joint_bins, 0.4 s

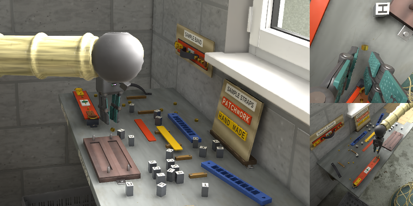R joints 97 45 76 122 -90 -80 -20, 608 -112 46, 0 0 -100, -99 -11 0, 22. Torso joints 491. Camera 88 -1552 612, 41 86 -32, 91 -42 4

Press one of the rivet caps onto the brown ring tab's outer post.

128 128 129 130 128 127 98 50 127
